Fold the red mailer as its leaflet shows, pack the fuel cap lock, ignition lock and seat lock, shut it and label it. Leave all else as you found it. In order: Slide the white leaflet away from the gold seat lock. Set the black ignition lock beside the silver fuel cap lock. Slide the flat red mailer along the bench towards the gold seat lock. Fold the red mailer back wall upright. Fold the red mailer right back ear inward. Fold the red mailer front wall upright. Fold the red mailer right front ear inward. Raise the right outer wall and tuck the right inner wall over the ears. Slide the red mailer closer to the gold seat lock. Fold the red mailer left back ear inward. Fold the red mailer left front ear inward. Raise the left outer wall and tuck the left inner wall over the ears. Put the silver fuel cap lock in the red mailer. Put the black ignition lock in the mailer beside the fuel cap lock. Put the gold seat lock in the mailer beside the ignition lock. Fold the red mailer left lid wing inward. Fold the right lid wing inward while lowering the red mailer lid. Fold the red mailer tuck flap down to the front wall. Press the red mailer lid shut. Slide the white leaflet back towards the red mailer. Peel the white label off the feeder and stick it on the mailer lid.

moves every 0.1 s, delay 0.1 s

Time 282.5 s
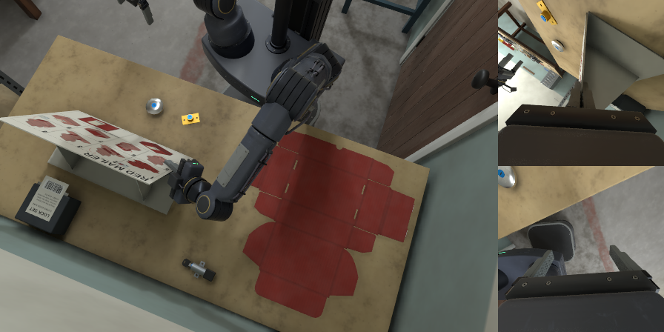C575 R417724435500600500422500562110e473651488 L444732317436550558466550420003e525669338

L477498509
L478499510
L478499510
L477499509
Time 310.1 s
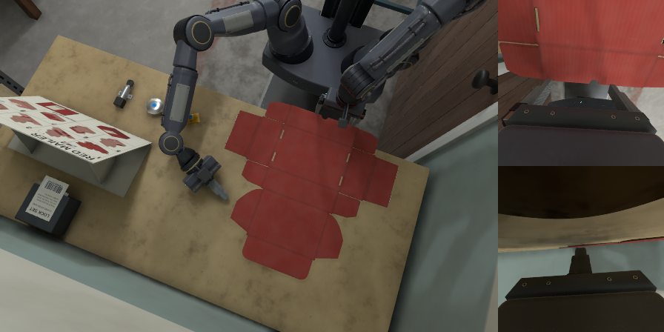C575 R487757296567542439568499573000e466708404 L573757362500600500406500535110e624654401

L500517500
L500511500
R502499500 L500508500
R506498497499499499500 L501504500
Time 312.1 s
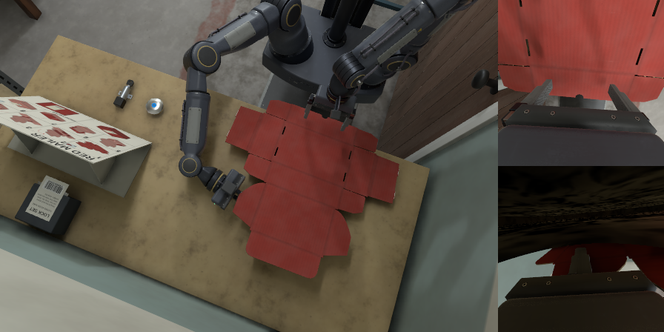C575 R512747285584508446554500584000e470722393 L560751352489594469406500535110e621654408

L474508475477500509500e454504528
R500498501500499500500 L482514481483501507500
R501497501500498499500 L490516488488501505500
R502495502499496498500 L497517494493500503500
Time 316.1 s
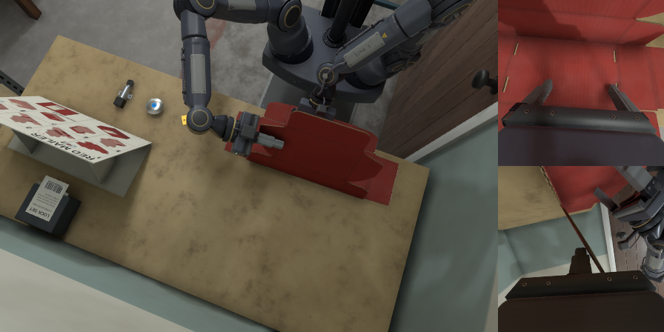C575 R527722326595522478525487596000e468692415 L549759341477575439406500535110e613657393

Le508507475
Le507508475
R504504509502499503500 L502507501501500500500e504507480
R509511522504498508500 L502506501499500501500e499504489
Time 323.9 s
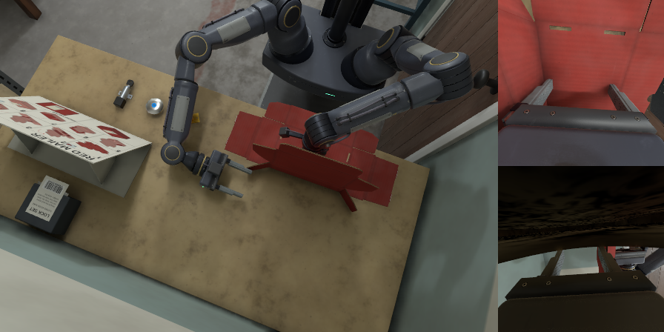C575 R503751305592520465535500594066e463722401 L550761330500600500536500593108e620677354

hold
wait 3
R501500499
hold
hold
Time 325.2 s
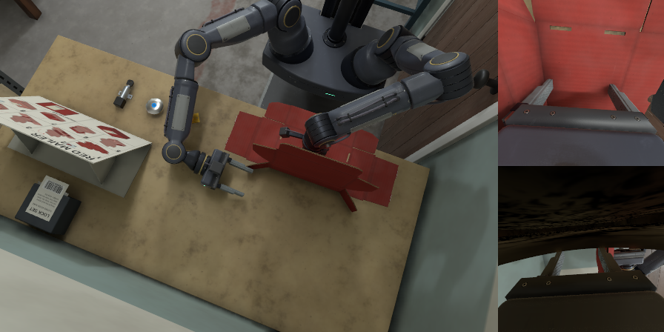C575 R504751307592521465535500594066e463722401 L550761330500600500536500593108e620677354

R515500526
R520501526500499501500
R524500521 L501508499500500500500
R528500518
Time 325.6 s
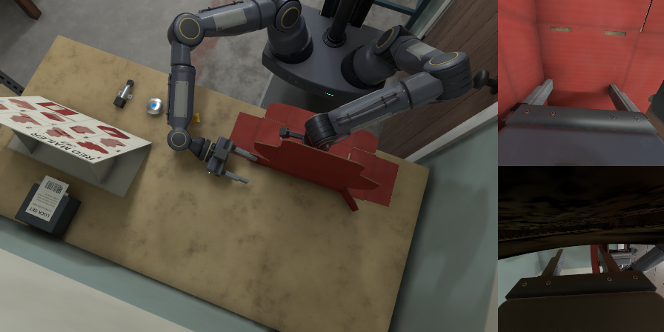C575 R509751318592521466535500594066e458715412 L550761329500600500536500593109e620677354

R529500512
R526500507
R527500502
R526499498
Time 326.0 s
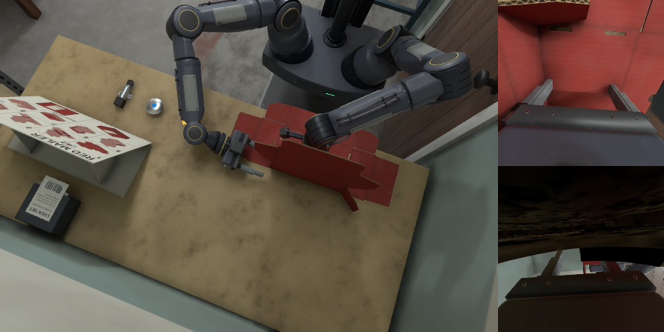C575 R520751321592521466535500594066e458713414 L550761329500600500536500593109e620677354

R523499495
R519500495
R514500496500500500492e502504494
R507500498
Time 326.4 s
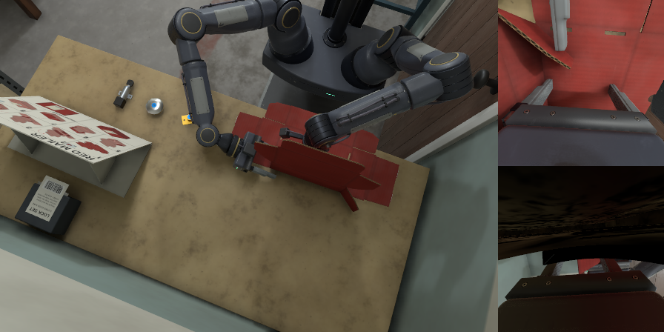C575 R528751319592521466535500594066e460712411 L550761329500600500536500593109e620677354

R503499499
R501499500500500500492
R500499500500500500492
R500500500500500500492
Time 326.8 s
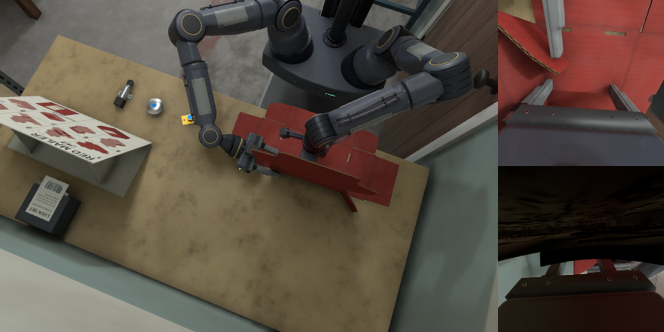C575 R530751319592521466534500594050e460713411 L550761329500600500536500593109e620678354

R500500500500501500492
R501500500500500500492
R501499500500500500492
hold
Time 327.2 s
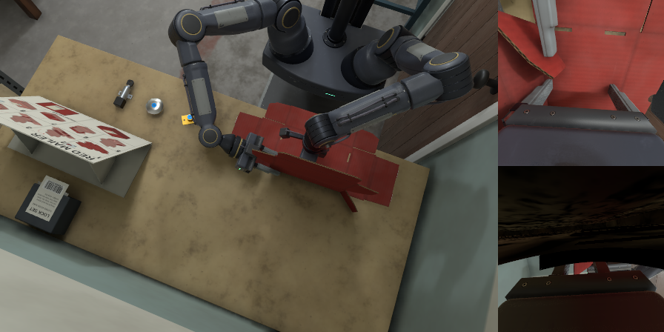C575 R530751319592521466534500594035e460713411 L550761329500600500536500593109e620678354

R500499500500500500492
hold
R500500500500500500492
hold
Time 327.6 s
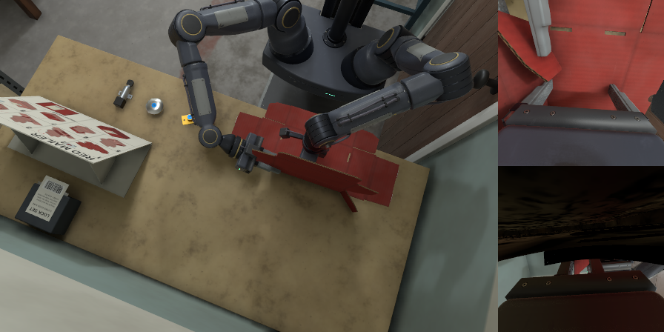C575 R529751319592521466535500594021e460713411 L550761329500600500536500593109e620678354

R501500501500500500492
hold
R501500501500500500497
hold
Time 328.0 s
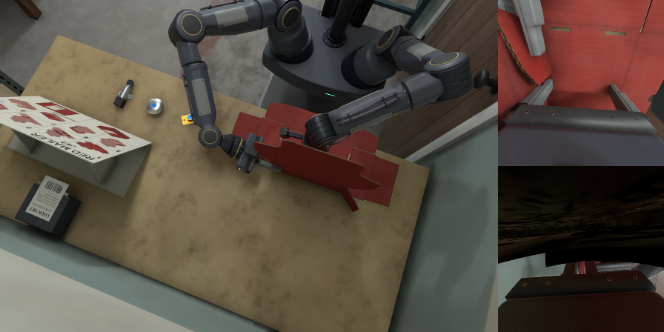C575 R529751318592521466535500594009e460713411 L550761329500600500536500593109e620677354

R501500502500500500500
hold
hold
hold
R501500502500500500511 L501508500
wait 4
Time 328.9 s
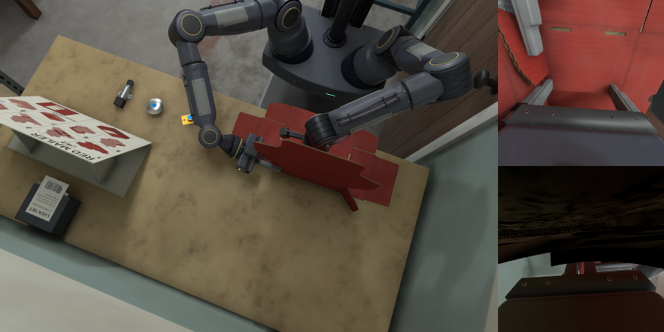C575 R529751319592521466535500594011e460713411 L550761329500600500536500593109e620677354

hold
R500499501
R496499503
R489499506
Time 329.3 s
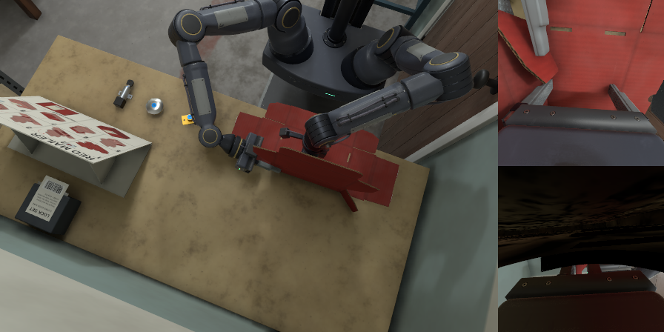C575 R529751319592521466535500594021e460713411 L550761329500600500536500593109e620678354

R480500511
R474500515500500500510
R470499519499500501500
R470497526497500503500
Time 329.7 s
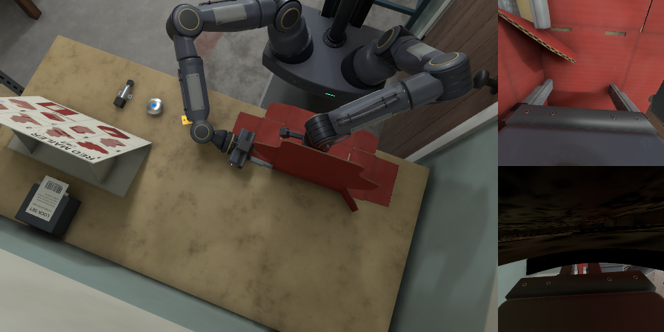C575 R521751324592521466535500594020e457711418 L550761329500600500536500593109e620678354

R479492539491500506500e490486543
R490489551484501510500
R498490558478501513500
R503493559473501515500
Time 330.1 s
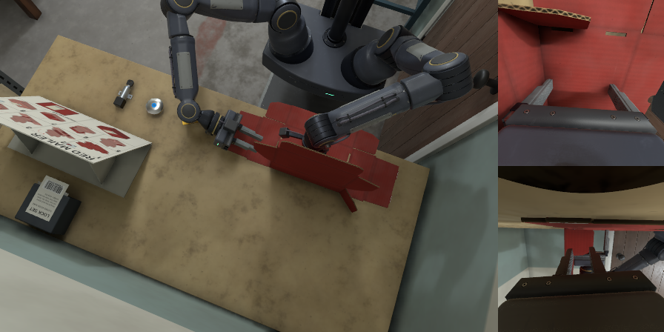C575 R513748338589524462535515592031e454706433 L550761329500600500536500593109e620677354

R507498555470500514500e501497568
R509502550469500513500e500513565
R510503549468500513500 L502508500500499500500
R510504546467500514500
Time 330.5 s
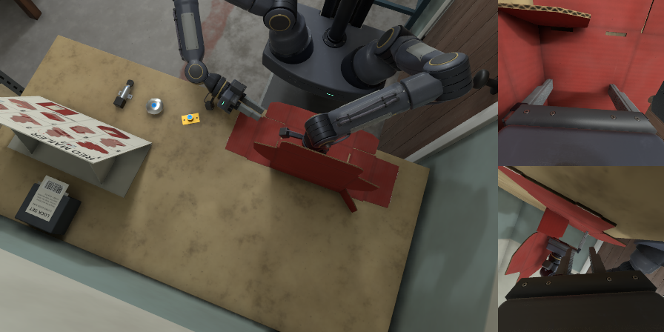C575 R515748362584523450529558576031e454704462 L550761329500600500536500593109e620678354

R509509540467500513500
R507516530467500512500
R505522521467500512500
R507525513469500512500
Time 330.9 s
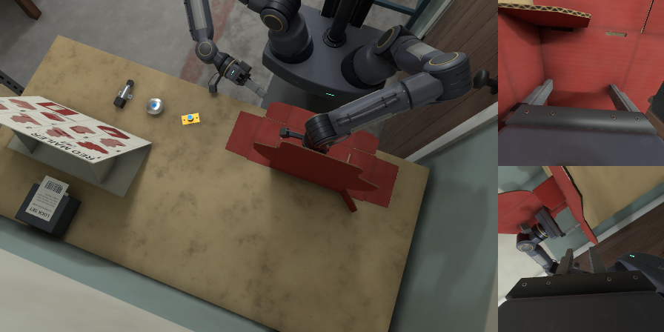C575 R518752379579512440515591539031e457720486 L550761329500600500536500593109e620678354

R515522502475500510500
R523515491483500507500e496547490
R529508482491499504500e489535474
R531503477
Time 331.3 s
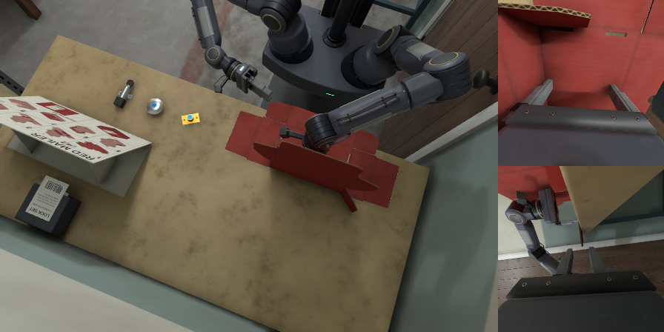C575 R524760380578500438502600502031e457745491 L550761329500600500536500593109e620678354

R532500475500500501500
R529500478
R522500483
R514500489501500500492
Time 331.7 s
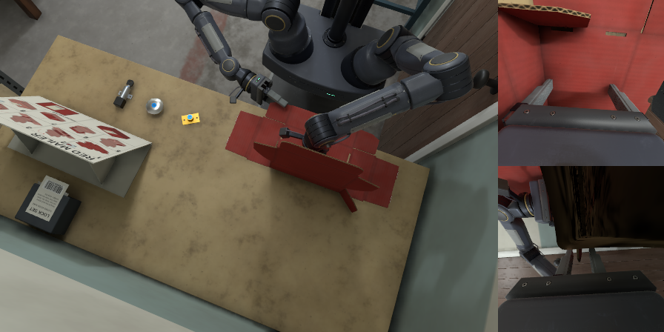C575 R538761370579500438500600499031e450754471 L550761329500600500536500593109e620678354

hold
R502499499
hold
hold
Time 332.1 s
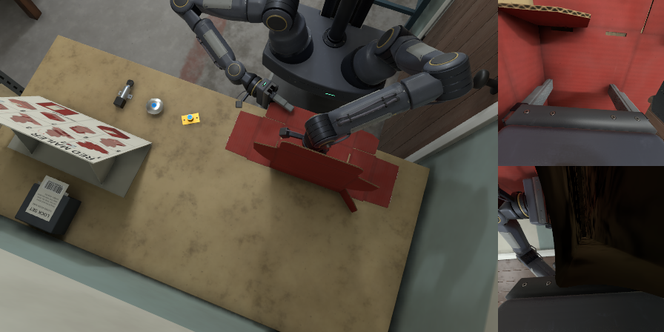C575 R540761368578500438500600500031e450755468 L550761329500600500536500593109e620678354

hold
hold
R500500500500500500492
hold
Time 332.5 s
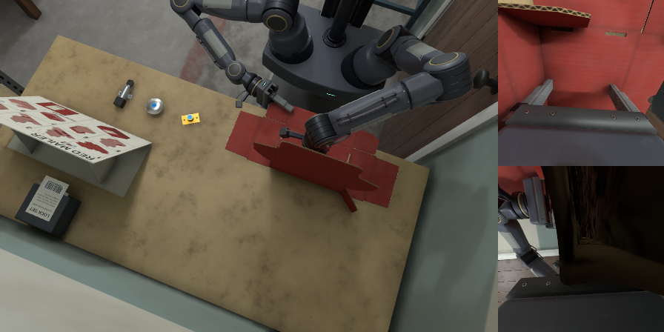C575 R540761368579500438500600500023e450754468 L550761329500600500536500593109e620678354

R501500500500500500494
hold
R501500500500500500497
hold
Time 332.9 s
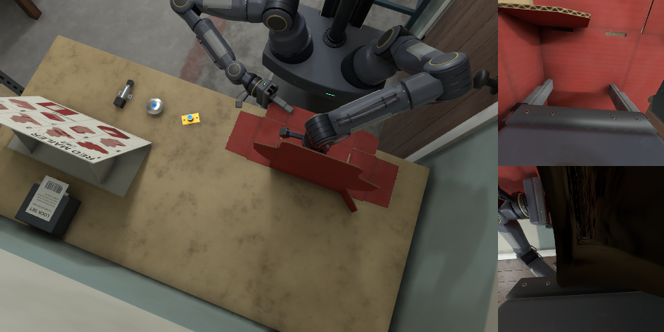C575 R540761368578500438500600500007e450755468 L550761329500600500536500593109e620678354

hold
hold
R501501500500500500497
hold
hold
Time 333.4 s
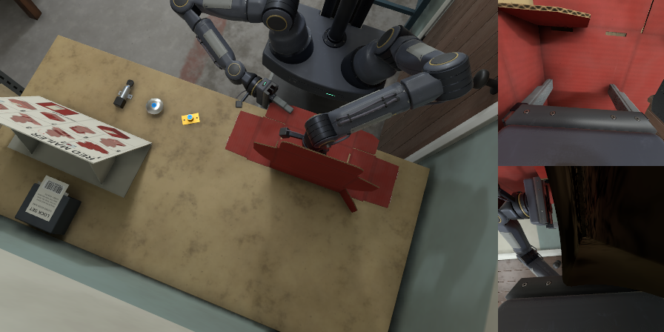C575 R540761368578500438500600500003e450754468 L550761329500600500536500593109e620678354

R501499500505500499500 L502504500
R500496500511500496500 L502499499
R500492499519500493500 L502491499
R500489498526500491500 L502481499500499500460
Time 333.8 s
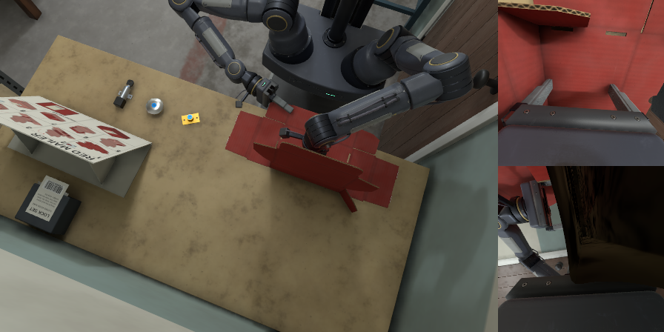C575 R540760368579503438504599510003e449751467 L550760329500600500536500593110e620678354

R500488497530500489500 L502474502500499500460
R499488495531501488500 L505472504499499500460
R498489494530501489500 L508472507
R498490493530500489500 L511471510500500500460
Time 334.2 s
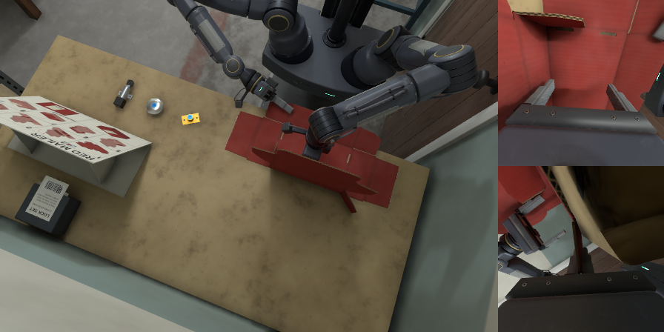C575 R539755366580516442518585549003e447728461 L551750330500600500535500594095e622675357

R498491492531501489500 L513473512500500500460e515491511
R498492491531501489500 L515476514500500500471
R497493490531501489500 L519482518
R496495489531501489500 L521490521
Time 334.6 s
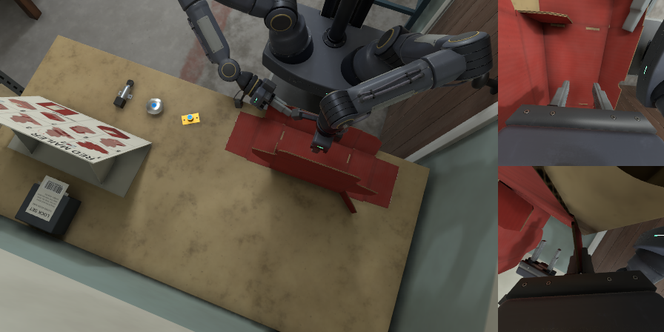C575 R538751362584526452529553579003e453705453 L556739335500600500535500594044e628670363

R496497488531500489500 L522497523
R497499489530500490500e512482473 L521503521
R498501491524500492500 L516511515
R499502494516501495500 L509519509
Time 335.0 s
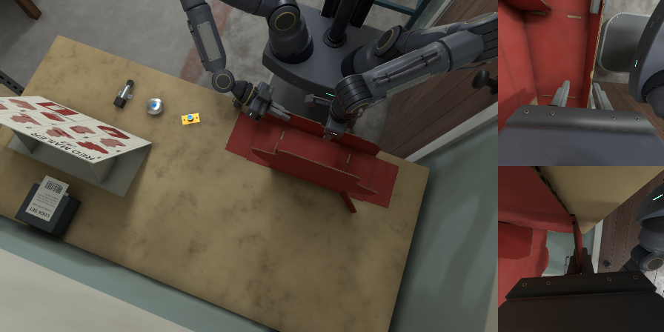C575 R536749358588530464534511593003e460692443 L565738344500600500535500594044e636665371

R500502498508501498500 L504523504
L502524502
L501524501
L501523501
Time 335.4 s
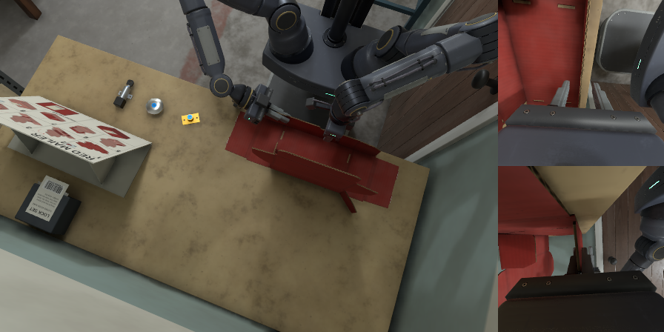C575 R536749356589530466535501594003e461691440 L567748345500600500535500594044e637665371

R501502501501499500500 L501519501
L501512500500500500460
L500506500500500500460
L501501501500500500460
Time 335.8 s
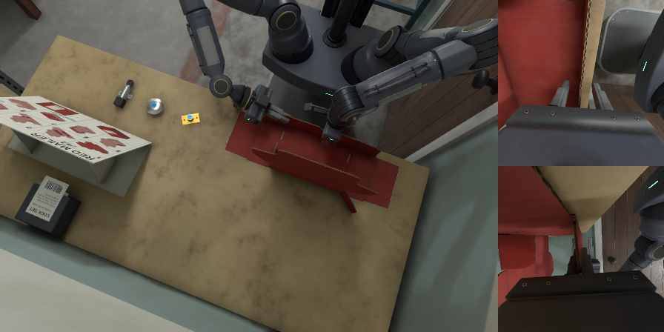C575 R536749356589530467535500594003e461691439 L567755345500600500535500594044e635667368

L501499501
hold
L500499500500500500469
hold
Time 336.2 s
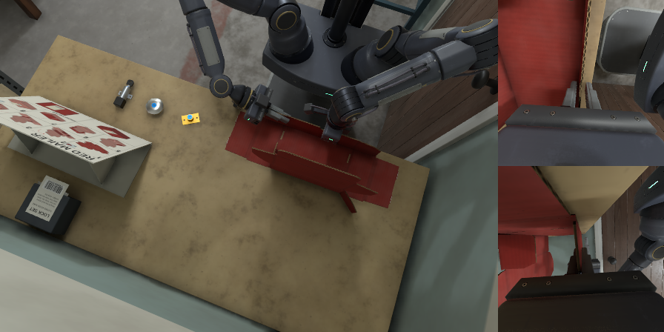C575 R536749356589530467535500594003e461691439 L567755345500600500535500594003e635667368

hold
R501502502500500501500
L501501501
L501502501
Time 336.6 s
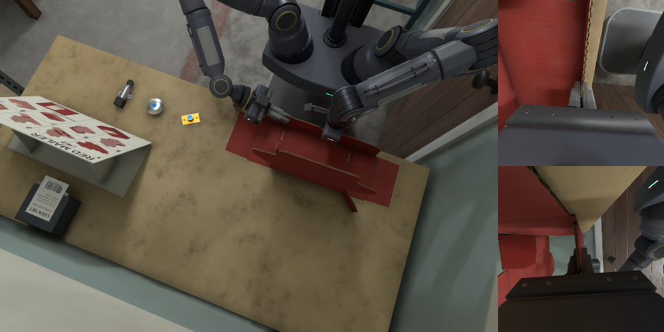C575 R536749356589530467535500594003e461691439 L567756345500600500535500594003e635667368

hold
L501503501
hold
hold
R501502501500500501527
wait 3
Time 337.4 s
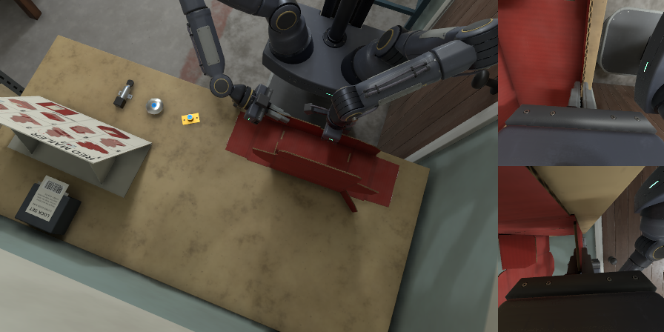C575 R536749356589531466535500594009e461691439 L567756345500600499535501594003e635667368

hold
hold
R498498502500500500536
R493495504
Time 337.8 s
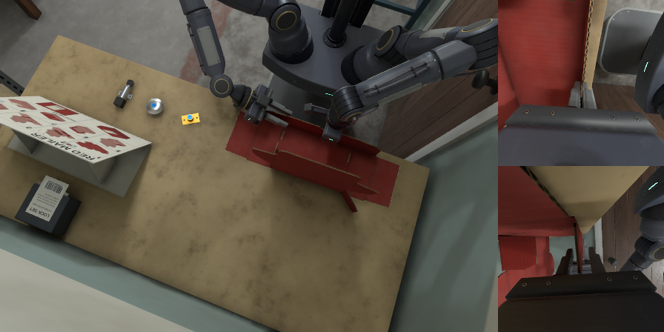C575 R536749356589531467535500594036e461691439 L567756345500600499535501594003e635667368

R485490506
R477485509
R474483515500500499500
R478484521499499498500
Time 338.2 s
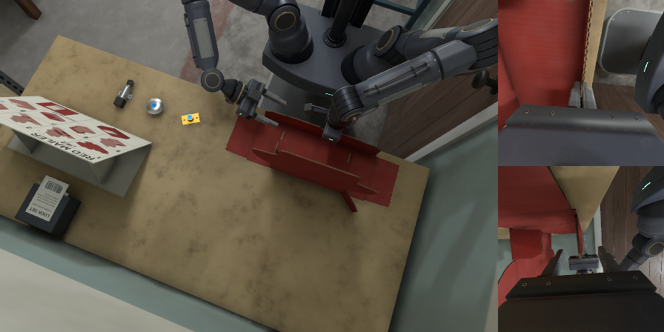C575 R528744359589531466535500594066e463687444 L567756345500600499535501594003e635667368

R489487528498499496500
R504493535498500493500
R512506532498500493500e499504520
R514520520e488517507
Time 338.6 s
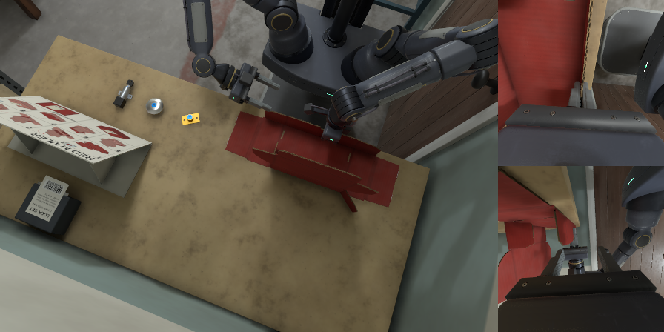C575 R526741373591523466535500594066e467683457 L567756345500600499535501594003e635667368

R512526507499499498500
R508521502
R505514497500500500500
R502506491
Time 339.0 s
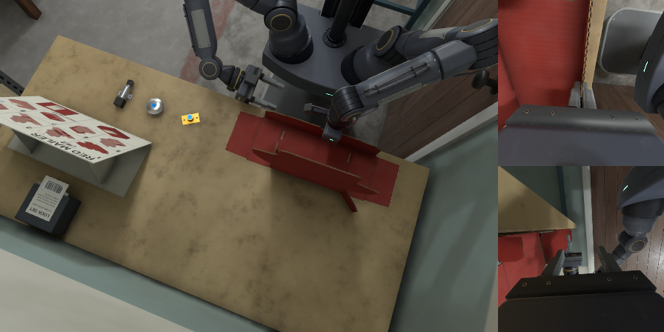C575 R529750375592520466535500594066e461690456 L567756345500600499535500594003e635667368

R500502483
R499501477
R501500474
R505499475
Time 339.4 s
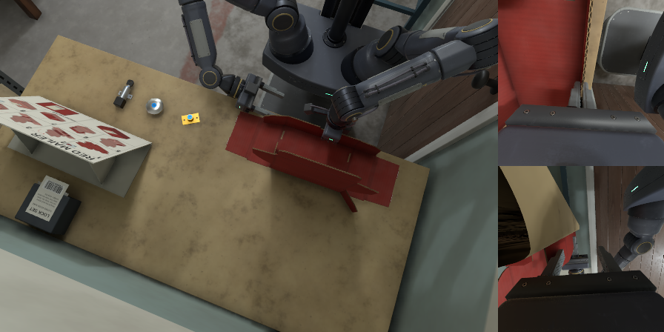C575 R529751367592521466535500594065e458694450 L567756345500600499535501594003e635667368

R511499477
R516499479
R520500484
R522500487
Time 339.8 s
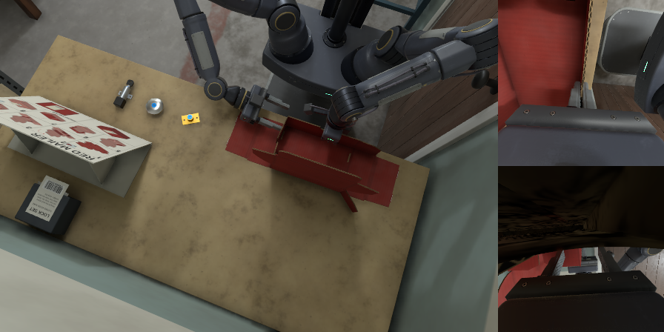C575 R535751357592521466535500594065e457698438 L567756345500600499534500594003e635667368

R521499491
R518499494
R512499497500500500493
R506499499
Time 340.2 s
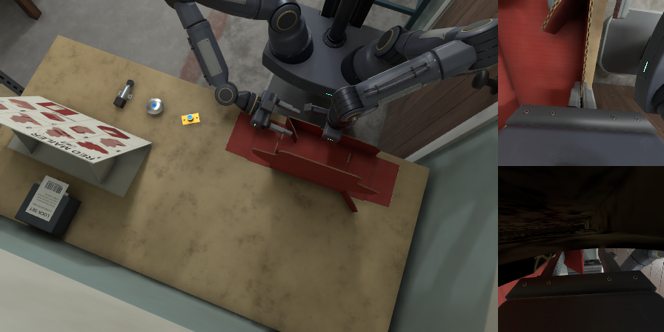C575 R542751354592521466535500594066e457699434 L567756345500600499534501594003e635667368

hold
hold
hold
R501500501500500500493
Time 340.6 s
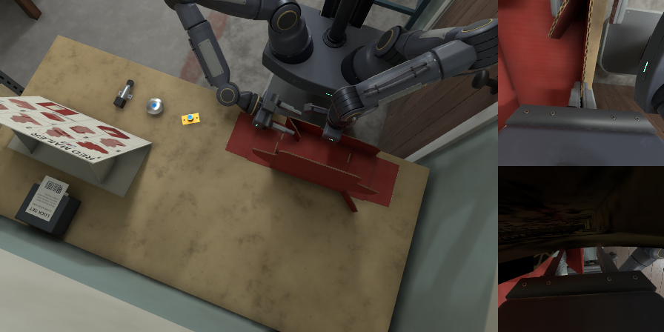C575 R542751353592521466535500594059e457699433 L567756345500600499534501594003e635667368

hold
R500500501500500500493
hold
R501499500500500500493
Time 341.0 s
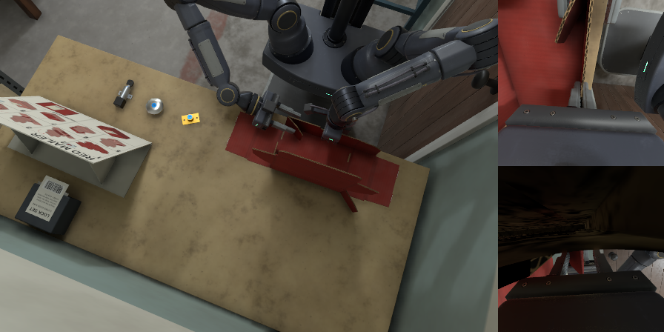C575 R542751353592521466535500594045e457699433 L567756345500600499534501594003e635667368

R501499500
R501499501500500500493
hold
R501500501500500500493
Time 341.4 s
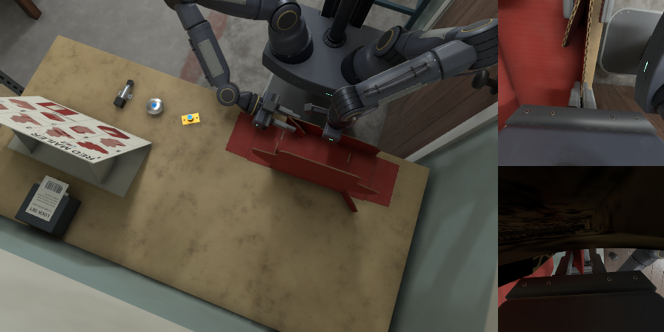C575 R542751353592521466535499594032e457699433 L567756345500600499535501594003e635667368

hold
R500500501500500500493
hold
R501499501499499501493
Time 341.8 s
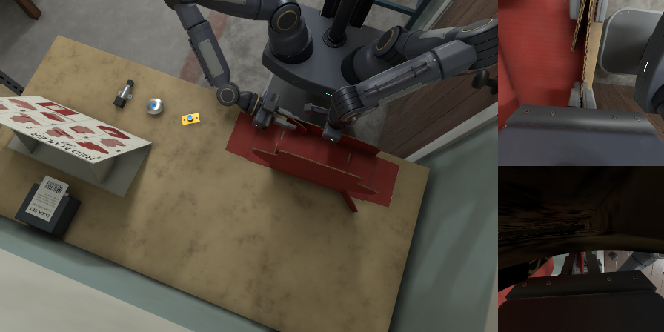C575 R542751353592520466535499594018e457699433 L567756345500600499535501594003e635667368

hold
R501499500500500500500
hold
hold
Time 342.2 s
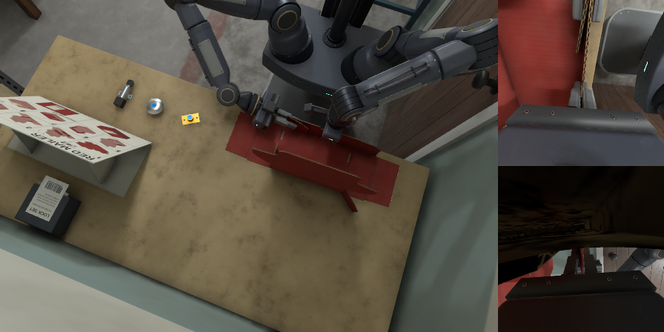C575 R542751353592521466535500594011e457699433 L567756345500600499535501594003e635667368

hold
hold
R501499501500500500509
hold
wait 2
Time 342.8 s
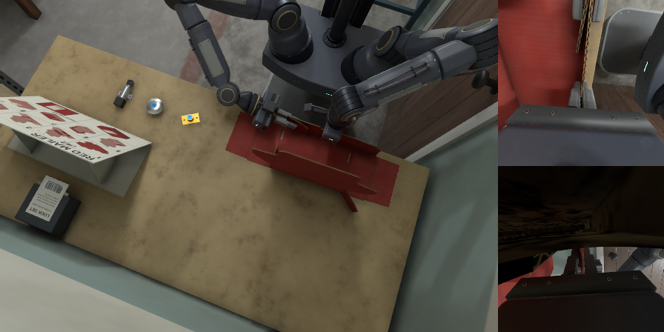C575 R542751353592521466535500594011e457699433 L567756345500600499535501594003e635667368

hold
hold
R498500501
R493500502e498502505
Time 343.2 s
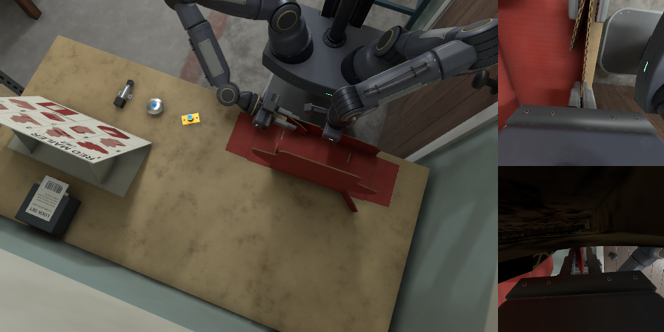C575 R542751353592521466535500594020e457699433 L567756345500600499535501594003e635667368

R485500504e498501509
R477499506
R469499508499499501493
R464499509498499503500
